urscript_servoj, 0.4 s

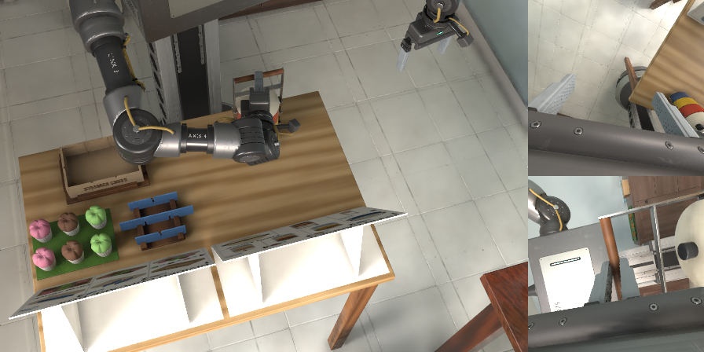R joints 75 12 -90 85 -59 70 -66, 336 32 263, -89 44 -6, 6 -1 -100, 13. L joints -38 140 32 106 -61 31 145, 496 394 331, 0 0 -100, 0 -100 0, 110. Torso joints 781. Base. Camera 1167 -431 1475, -42 25 -87, 46 89 3
servoj([1.3063, 0.2135, -1.5692, 1.4835, -1.0363, 1.2291, -1.1471]) # right
rq_move(225) # right
servoj([-0.6697, 2.4494, 0.5670, 1.8547, -1.0699, 0.5329, 2.5273]) # left
rq_move(0) # left
set_torso([0.781])
set_base([0.000, 0.000, 0.0000])

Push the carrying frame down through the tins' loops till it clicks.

servoj([1.3022, 0.2079, -1.5974, 1.4695, -1.0290, 1.2323, -1.1708]) # right
rq_move(254) # right
